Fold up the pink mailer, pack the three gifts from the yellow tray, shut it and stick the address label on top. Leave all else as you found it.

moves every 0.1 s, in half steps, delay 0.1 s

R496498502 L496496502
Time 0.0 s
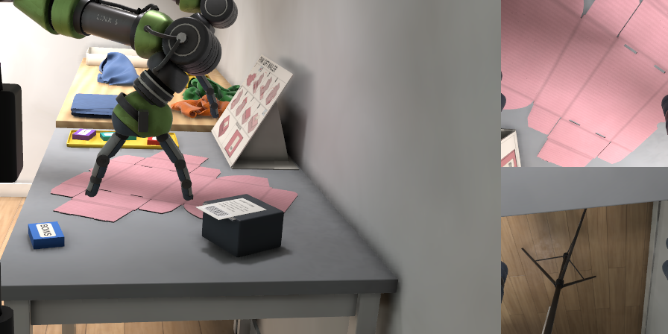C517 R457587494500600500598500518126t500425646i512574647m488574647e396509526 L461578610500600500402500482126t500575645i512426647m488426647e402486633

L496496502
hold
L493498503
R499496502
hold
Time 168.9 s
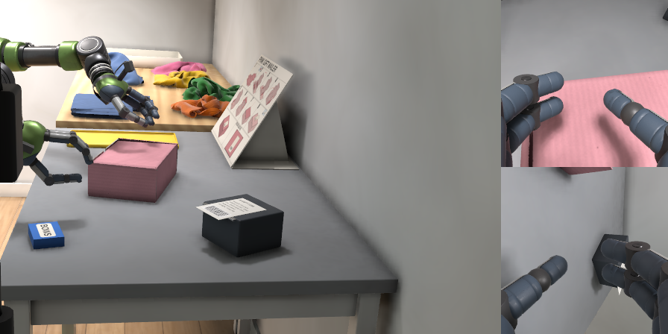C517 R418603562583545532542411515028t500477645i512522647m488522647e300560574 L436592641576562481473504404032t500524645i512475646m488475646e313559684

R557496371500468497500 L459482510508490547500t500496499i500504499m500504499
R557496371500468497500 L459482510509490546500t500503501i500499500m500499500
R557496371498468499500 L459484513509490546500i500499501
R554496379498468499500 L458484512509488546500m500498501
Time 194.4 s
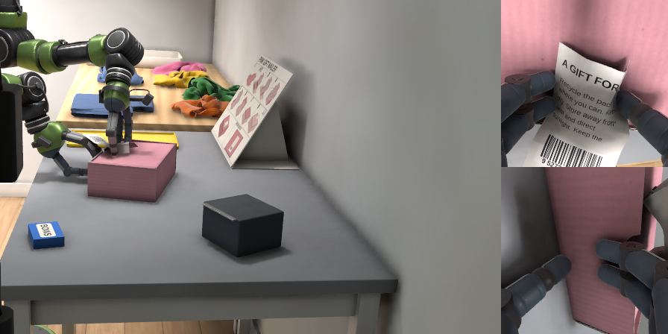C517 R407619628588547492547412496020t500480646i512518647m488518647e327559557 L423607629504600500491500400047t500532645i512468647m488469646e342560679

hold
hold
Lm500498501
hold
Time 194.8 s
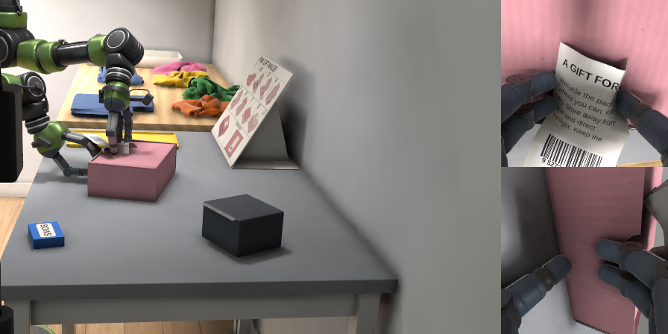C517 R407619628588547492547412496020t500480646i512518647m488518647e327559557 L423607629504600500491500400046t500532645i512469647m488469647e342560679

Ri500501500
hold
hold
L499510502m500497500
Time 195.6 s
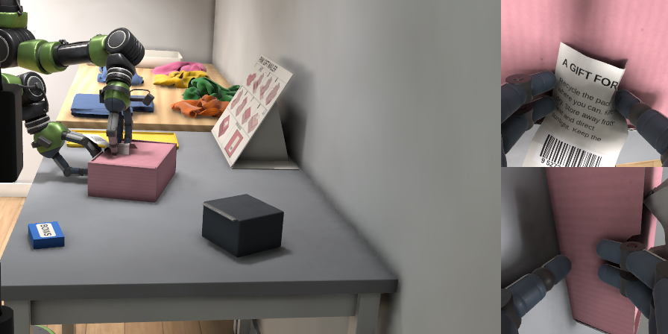C517 R407619628588547492547412496021t500480646i512518646m488518647e327559557 L423607629503600500493500400047t500532646i512469646m488468646e344560678

L536508498503488500500m500499501
L527508500m500501500
hold
Lt500502501m500502500
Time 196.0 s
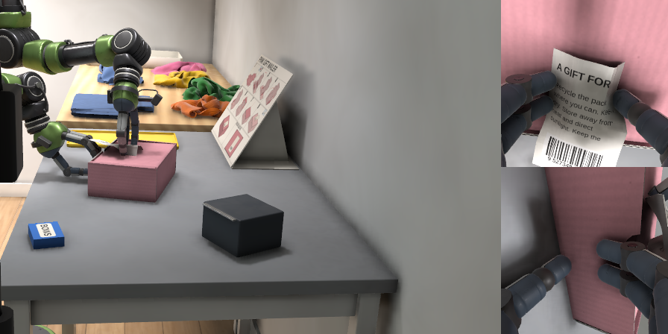C517 R407619628588547492547412496021t500480646i512518646m488518647e327559557 L428606629503600500498500400047t500532646i512469646m488467647e347559677

L503508502m500502500
Lm500502500
Lm500502500
L507508500m500502500
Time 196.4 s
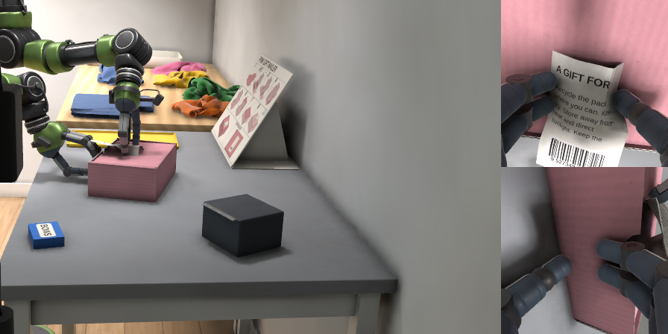C517 R407619628588547492547412496021t500480646i512518646m488518647e327559557 L429606629503600500498500400047t500532646i512469646m488468647e347559677

L516508502504498501500
L526508501504496501500t500502500
L537508499
L543508498503494500500m500499500
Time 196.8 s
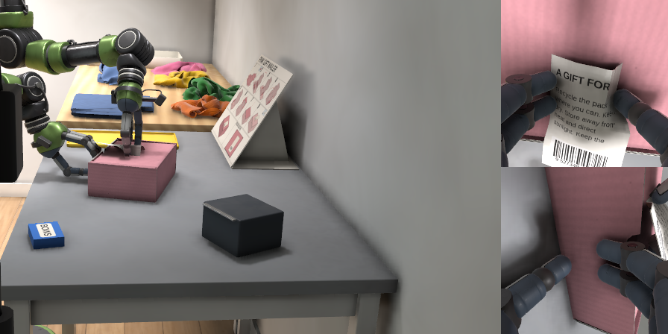C517 R407619628588547492547412496021t500480646i512518646m488518647e327559557 L431606629503600500499500400046t500533646i512469646m488469647e350559676

L546508498m500499500
L543508498
L537508499503496500500
L527508500
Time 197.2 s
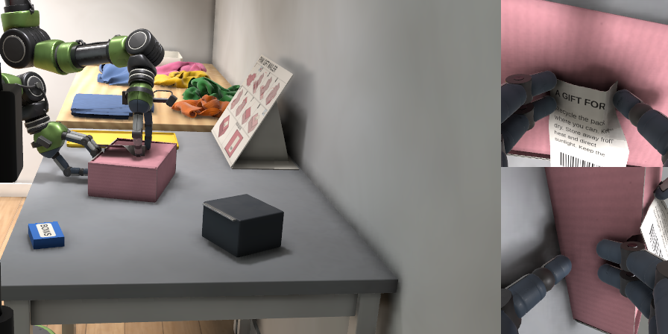C517 R407619628588547492547412496021t500480646i512518646m488518647e327559557 L438606628503600500501500400047t500533645i512469646m488469647e356558674

L517508500
hold
hold
Lt500501501
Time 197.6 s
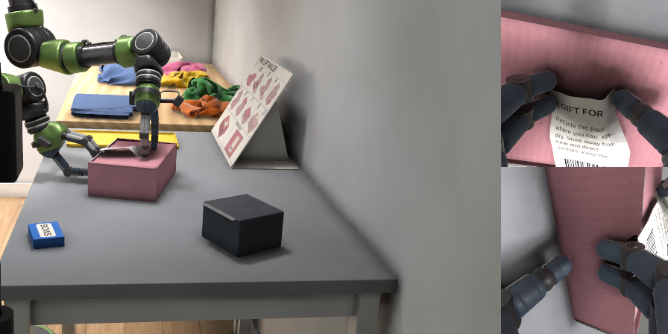C517 R407619628588547492547412496021t500480646i512518646m488518647e327559557 L440606628503600501502500400047t500533645i512469646m488469647e358558674

hold
R500498500
R500494500
R500488500
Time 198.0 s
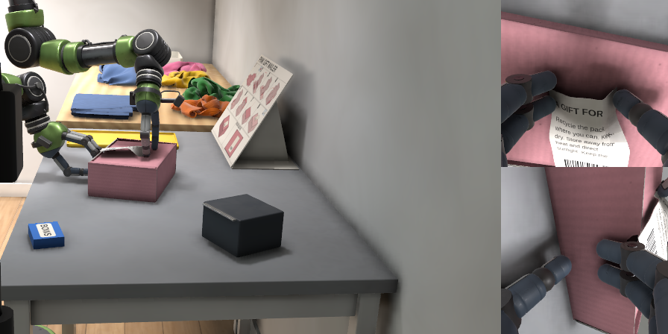C517 R407619628588547492547412496021t500480646i512518646m488518647e327559557 L441606628503600500502500400047t500533645i512469646m488469647e358558674

R500484500
R500484500
R500488500
hold
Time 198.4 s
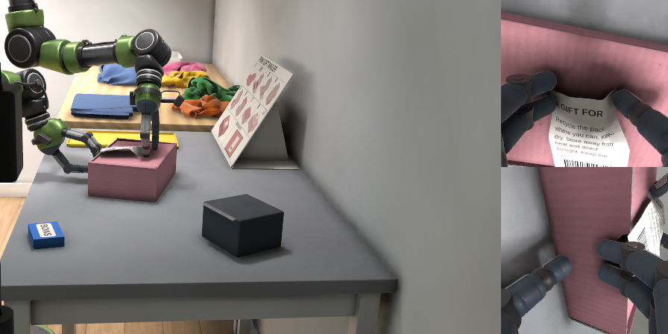C517 R407617628588547492547412496021t500480646i512518646m488518647e327559557 L441606628503600500502500400047t500533645i512469646m488469647e358558674

hold
hold
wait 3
R497498500
hold
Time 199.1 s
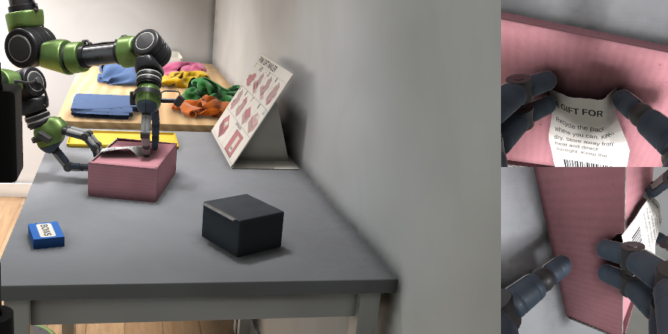C517 R407616628588547492547412496021t500480646i512518646m488518647e327559557 L441606628503600500502500400047t500533645i512469646m488469647e358558674

hold
R500500500
Lt500500501
hold
R496498499t500499500i500502500m500502500
R479490492500494500500
R460482487499486502500
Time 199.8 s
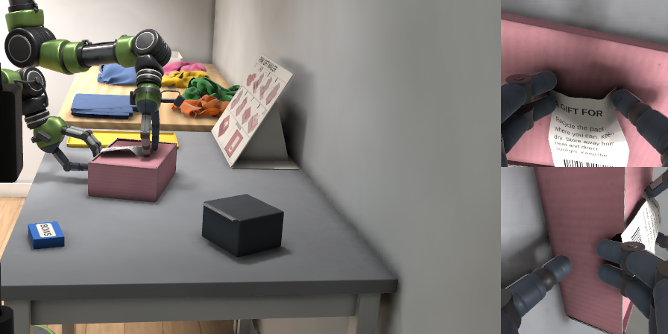C517 R407616628588547492547412496022t500480646i512519647m488519647e327558556 L441606628503600500502500400046t500532646i512469646m488469647e358558674

R460472477499474502500t500499500
R474468472498464503500
R487464466498456503500
R494464467498454503500
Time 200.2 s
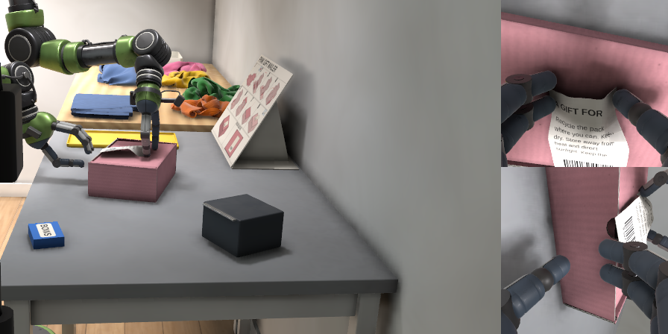C517 R401612624587548505548412504024t500479646i512520647m488520647e321556545 L441606628503600500502500400046t500532646i512469646m488469647e358558674

R496462468496454502500
R497462469496454502500
R497462469496454502500 Lt500501500
R497464469498452503500
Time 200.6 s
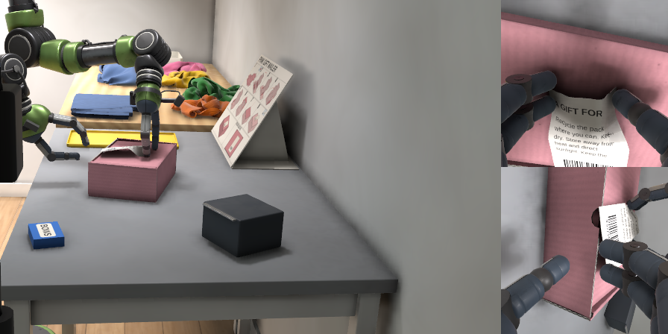C517 R401606619582550527547414518024t500479646i512520647m488520647e309551540 L441606628503600500502500400046t500532646i512469646m488469647e358558674

R502466470498452503500
R507470473498452503500
R514474476496454502500 Lt500501501
R521480478496454502500
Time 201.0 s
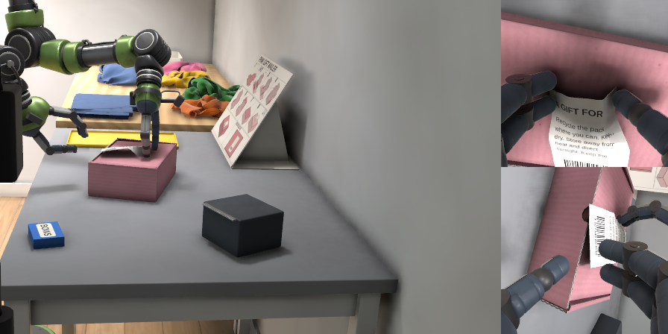C517 R401600614571552547542415532024t500479646i512520647m488520647e297549546 L441606628503600501502500400046t500532645i512469646m488469647e358558674

R528484481496454502500
R534490483498452503500
R540494484498452503500
R545498485498452503500
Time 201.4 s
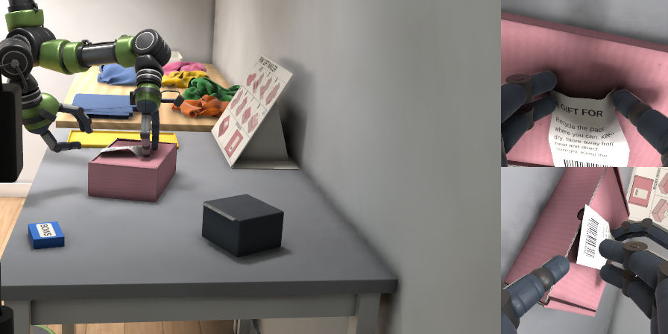C517 R405598612555554563533416543024t500479646i512520647m488520647e299553560 L441606628503600500502500400047t500532645i512469646m488469647e358558674

R548498487496452502500
R548500487496452502500
R550500489495454504500
R550500489497454505500
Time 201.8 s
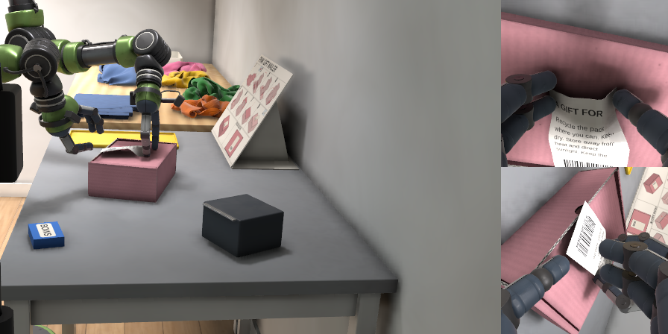C517 R413598610535556575521417552024t500479646i512520647m488520647e314557567 L441606628503600500502500400047t500532645i512469646m488469647e358558674

R551500490497454505500
R550504491498454503500
R539518503496464502500
R527530514497476500500
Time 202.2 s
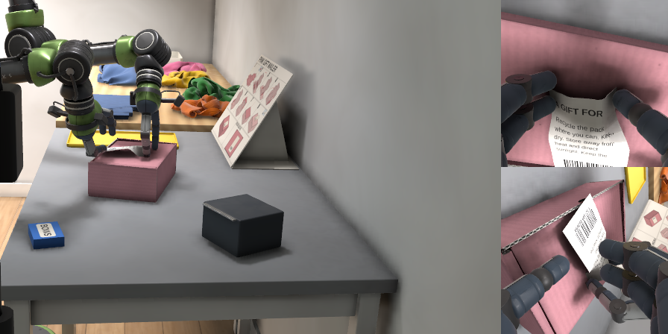C517 R420598608513558581509418557024t500479646i512520647m488520647e331560569 L441606628503600500502500400047t500532645i512469646m488469647e358558674

R513528516497488500500
hold
hold
R499500502500500500500
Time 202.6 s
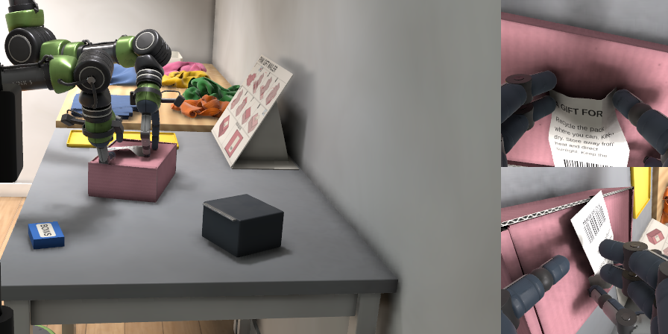C517 R423602610506559581504419559024t500479646i512520647m488520647e334560569 L441606628503600500502500400046t500532645i512469646m488469647e358558674

hold
hold
R508500516
R517502532
R519502543
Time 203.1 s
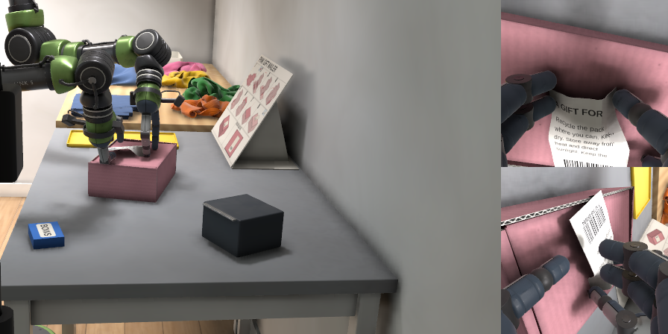C517 R424602612506559581504419559024t500479646i512520647m488520647e336560570 L441606628503600500502500400046t500532645i512469646m488469647e358558674

R513500541t500501500m500499500
R506500536t500504499i500497499m500497499
R502498528t500502500i500498500m500498500
R500500517t500504499i500497499m500497499
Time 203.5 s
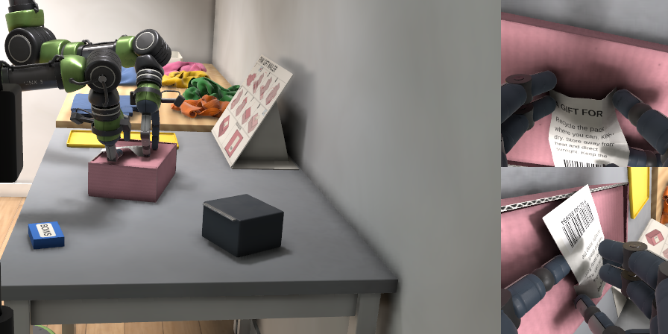C517 R426603619506559581504419559020t500481645i512519646m488518646e338560570 L441606628503600500502500400046t500532645i512469646m488469647e358558674

Rt500499500i500499500m500500501
R500500503t500499500
Rt500503501i500498501m500497501
Ri500496501m500494500
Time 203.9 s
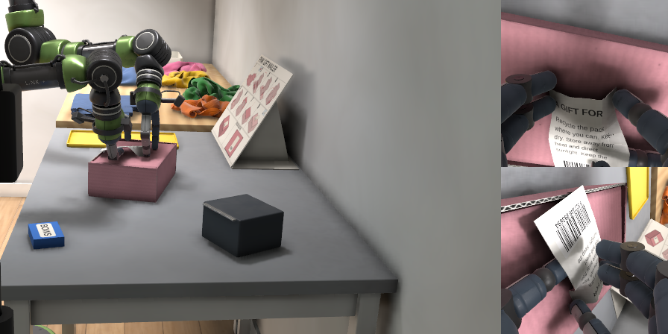C517 R426603620506559581504419559019t500482645i512518646m488518647e339560570 L441606628503600500502500400046t500532645i512469646m488469647e358558674

Rt500505500m500493499
Rt500506500i500495500m500493499
Rt500506500i500494500m500494500
Rt500505500i500494500m500495500
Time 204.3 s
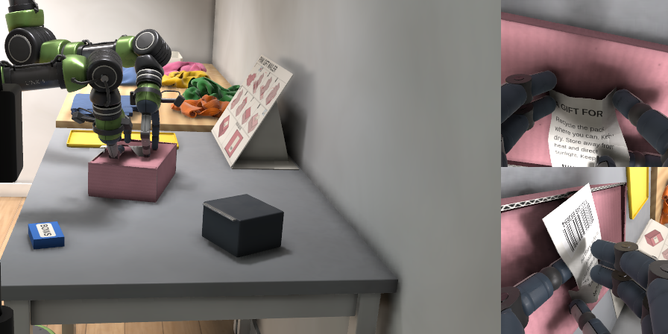C517 R426603620506559581504419559005t500488646i512512647m488510647e339560570 L441606628503600500502500400046t500532645i512469646m488469647e358558674

Rt500506500i500494500m500495500
Ri500494500m500496500
Rt500503499i500497499m500497499
Rt500506496i500495497m500494497
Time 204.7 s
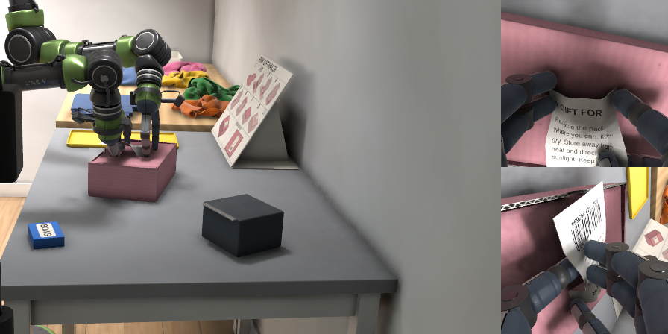C517 R426603620506559581504419559000t500492646i512508648m488508648e339560570 L441606628503600500502500400046t500532645i512469646m488469647e358558674

Rt500510494i500493496m500491495
hold
Rt500511495i500493497m500491496
Rt500510496
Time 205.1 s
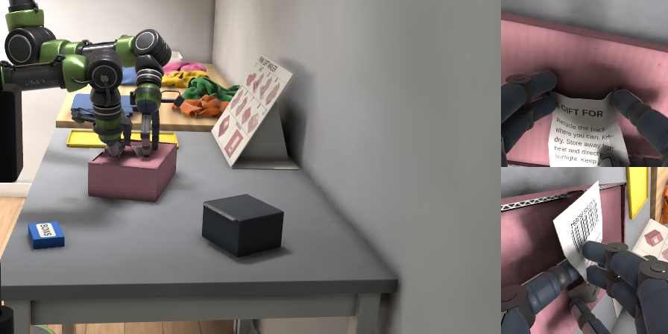C517 R426603620506559581504419559000t500493645i512507646m488507646e339560570 L441606628503600500502500400046t500532645i512469646m488469647e358558674

Lt500502501
hold
hold
L498490503
L498470503
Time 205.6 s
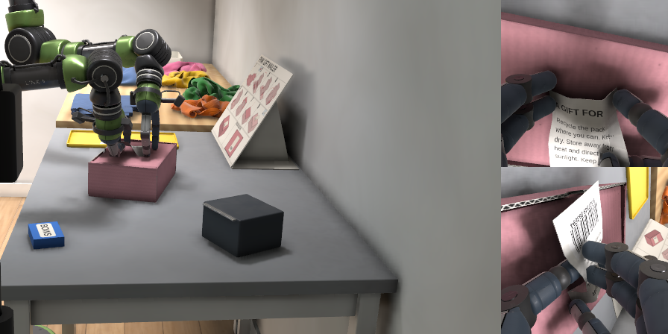C517 R426603620506559581504419559000t500494645i512507646m488507646e339560570 L441606628503600500502500400047t500532646i512469646m488469647e358558674

L498452503
R497496500 L497442505498500499500t500495499i500504500m500504500
R496486499 L493448517488504499500t500486499i500512500m500512500
R497478500501502498500 L487458532476508500500i500512500m500512500
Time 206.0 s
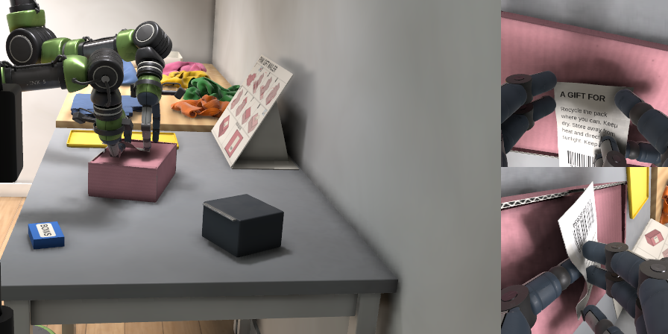C517 R426603620506559581505419559000t500494645i512507646m488506646e338560570 L441599629503600501502501400044t500532646i512471646m488470647e358558674

R503474502508508499500 L483470545467510501500t500487500i500512500m500512500
R507478505517514497500 L481478551462510502500t500498499i500502499m500502499
R511484505527520497500 L481482551460512501500t500494498i500504499m500505499
R513490506528522495500 L483484549462512502500t500499500i500501500m500501500
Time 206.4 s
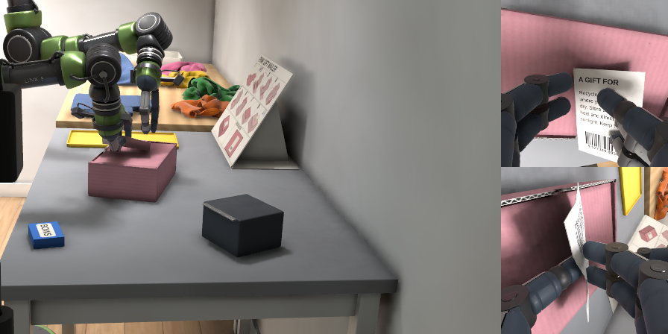C517 R427599620511554583507416554000t500494645i512507646m488506646e337560570 L438594635502598482497482402021t500519645i512482646m488481646e353559678

R509494504522518496500 L489488534473508500500t500495499i500504499m500504499
L493494517t500493498i500506499m500506499
R500500500 Lt500499501i500502501m500502501
Lt500500501i500500501m500501500
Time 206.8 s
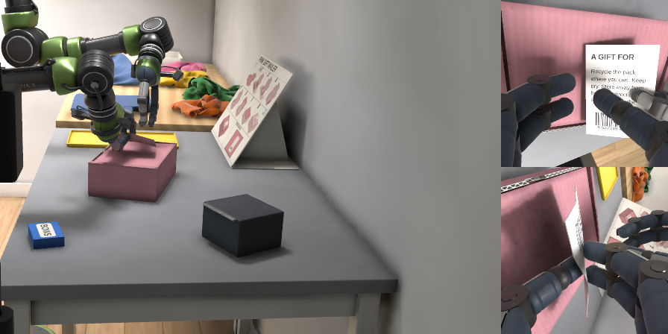C517 R429597621519544588509410543000t500494645i512507646m488506646e334560569 L437592640501595467493468406010t500513644i512486645m488486646e352559679

Lt500497499i500503499m500503499
Lt500501500i500500501m500500501
L497498500t500501501i500500501m500499501
Li500499501
R496500499
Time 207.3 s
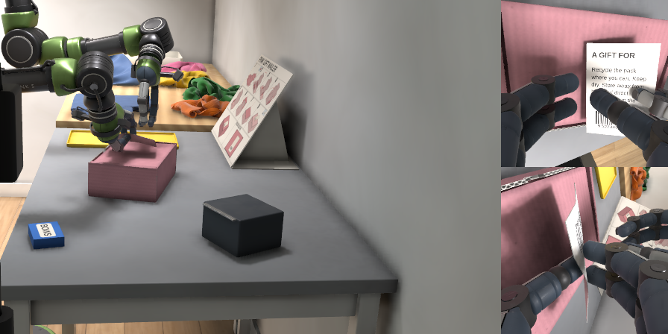C517 R429598621520544588509410543000t500494645i512507646m488506646e334560569 L437592640501595468493468406012t500515645i512486647m488486647e352559679

hold
hold
R497498500
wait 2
R504508512499508492500 L502512497486502500500t500495500i500506500m500505500
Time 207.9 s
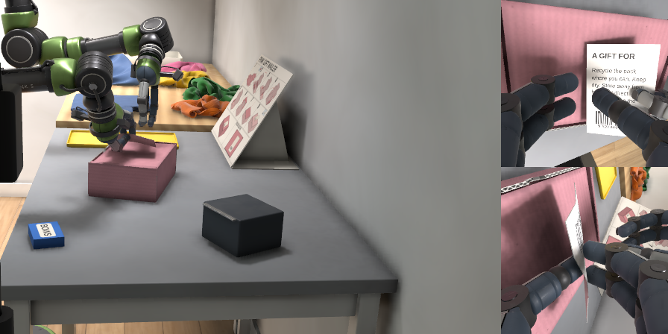C517 R429598621520544588509410543000t500494645i512507646m488506646e334560569 L437592640501595468493468406012t500515646i512486647m488486647e352559679

R511518522494514484500 L506524495472502502500
R512526525488516482500 L509536491466500503500t500495500i500506500m500506500
R508524520482512487500 L506540487469500503500t500495500i500506500m500506500
R503524510477508494500 L503544482479500502500t500495500m500506500
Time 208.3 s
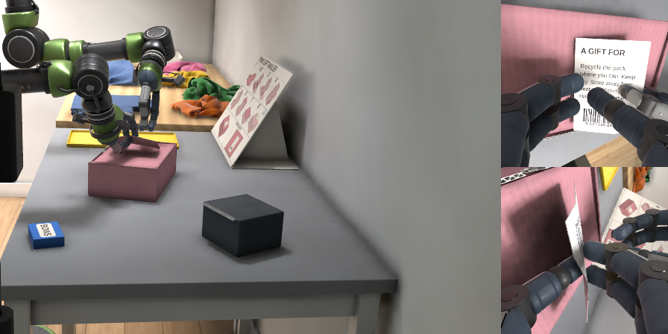C517 R431601624529545584506411546000t500494645i512507646m488506646e330560569 L438596639500589455493455411001t500510646i512492647m488491647e353559680

R500522503477504498500 L499542480t500496499i500503499m500503499
R501514498481502499500 L499530484t500493497i500506497m500506497
Lt500491496i500508497m500507497
Lt500490495i500509496m500508496
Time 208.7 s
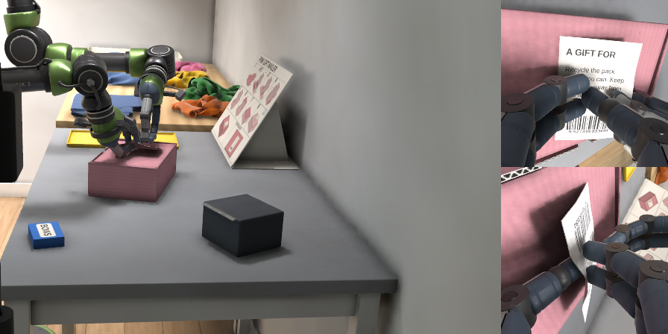C517 R431604624531555578506417556000t500494645i512507646m488506646e331560569 L438602636499586449493449415000t500505645i512496646m488496646e354559680

R497500500 Lt500497499i500503499m500503499
Lt500499500i500501500m500501500
hold
hold
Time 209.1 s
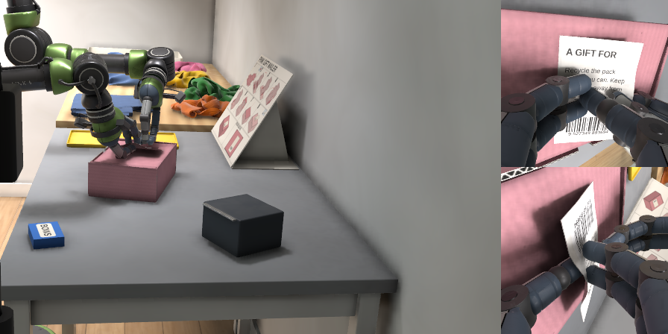C517 R431605624532556577506418557000t500494645i512507646m488506646e331560569 L438603636499586449493449414000t500505645i512496647m488496646e354559680

hold
L497498498
hold
hold
hold
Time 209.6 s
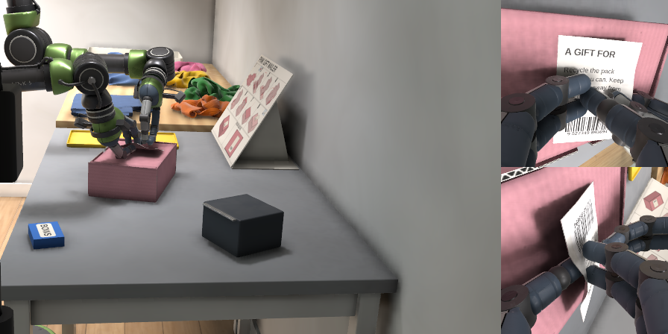C517 R431605624531556577506418557000t500494645i512507646m488506646e331560569 L438603635499586449493449414000t500505645i512496647m488496646e353559680

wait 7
Rt500508497i500492497m500490496
hold
hold
hold
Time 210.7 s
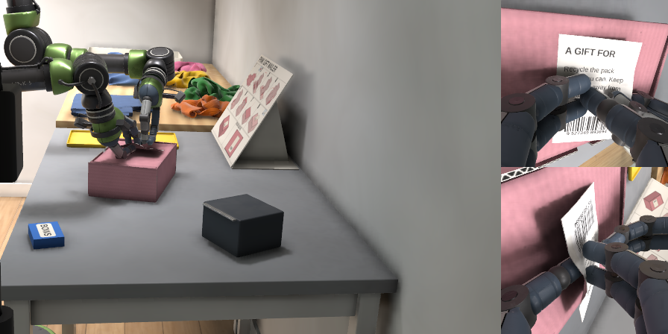C517 R431605624531556577506418557000t500493645i512507646m488506646e331560569 L438603635499586449493449414000t500505645i512496647m488496646e353559680

hold
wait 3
L498510496
L497522493
L497530493
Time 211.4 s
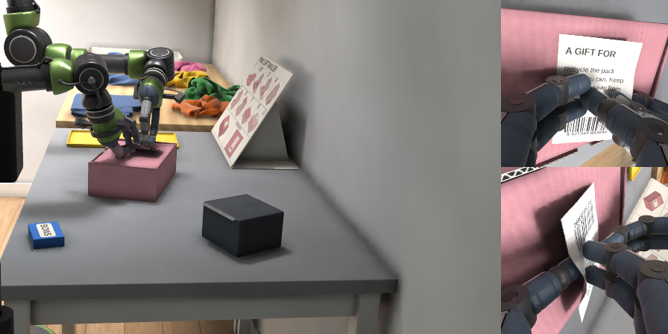C517 R431605624532556577506418557000t500493645i512507646m488506646e331560569 L438604635499586449493449414000t500505645i512496647m488496646e354559680

L498528496
L498518499
Lt500498499
hold
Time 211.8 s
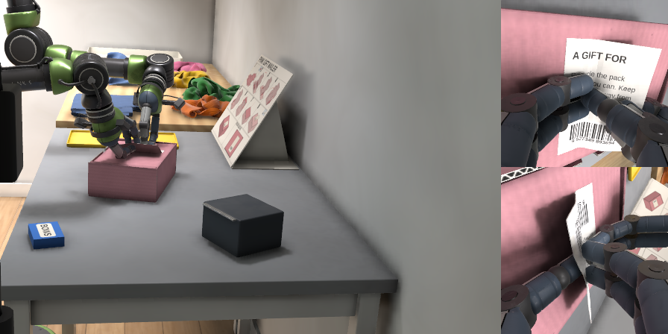C517 R431604624532555577505418557000t500493645i512506646m488506647e331560569 L438607635499586448493449415000t500506645i512499645m488498645e354559680

hold
L497506498500500500500
hold
hold
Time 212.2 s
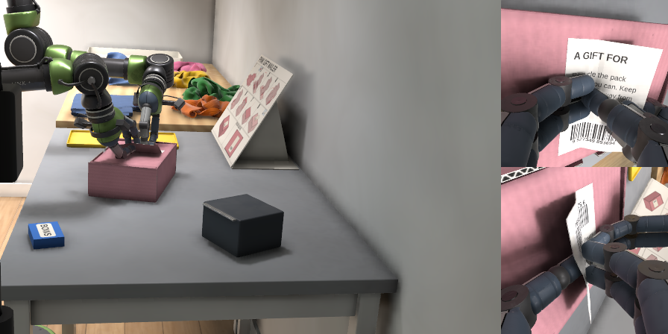C517 R431605624532555577505418557000t500493645i512506646m488506647e331560569 L438607635499586448493448415000t500506645i512499645m488499645e354559680

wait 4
Li500498501
Lm500498501
hold
Lt500498499
hold
hold
Li500499500
Rt500508496i500495497m500492496 Lm500499500
R498498499t500503499i500498499m500497499 L498508499
Rt500499500i500501500m500501500 L498510499t500497499m500499501
R498496499t500498500i500502500m500502500 Li500498501
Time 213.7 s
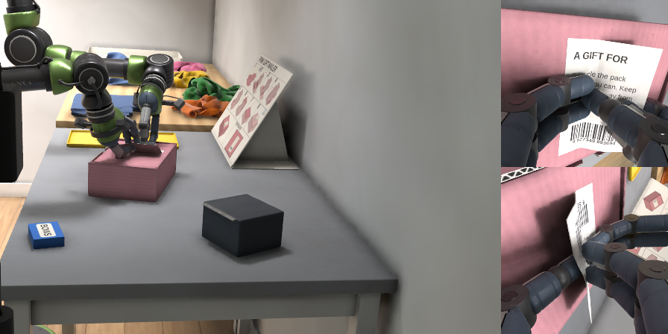C517 R431604624532555577505418557000t500493645i512506646m488506647e331560569 L438607635499586448493448415000t500507645i512499645m488499644e354559680

R498494499t500497500i500503500m500503500 Lm500498501
R498490499t500496500i500504500m500504500
R497490498t500489499i500510500m500510500 L498508499
R498490496t500489499
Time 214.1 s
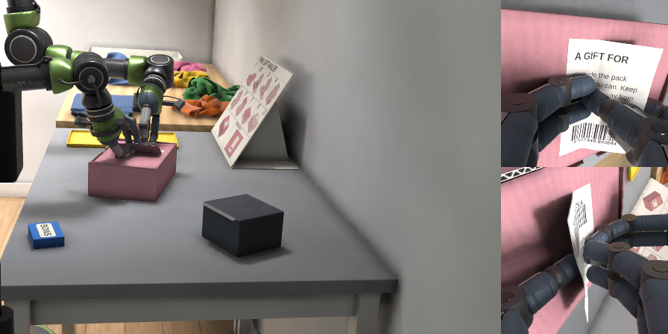C517 R431604624532555577506418557005t500487646i512509646m488510647e331560569 L438607635499586448492448415000t500507645i512500644m488500644e354559680

R497492493t500492499
R494494488t500496499 Lt500498499
R491496481t500499499
R489498478t500501499
